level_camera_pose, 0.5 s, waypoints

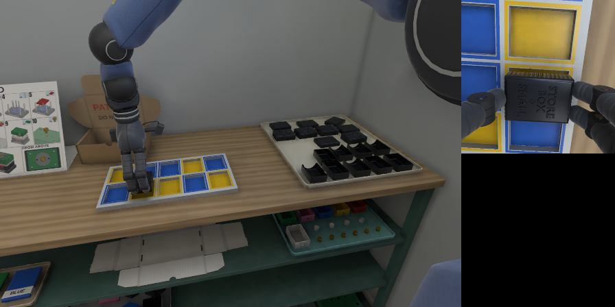R -265 440 648, 0 100 0, 19 0 -98, 72, tips 0 -48 176, 15 47 178, -15 47 178. Base. Camera 498, -1 49 87, 100 2 0
R434610412500600500519500402072t500500500i500500500m500500500 B500500500

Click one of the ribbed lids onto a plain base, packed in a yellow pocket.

R434615412500600500520500402057t500527494i500479497m500479497
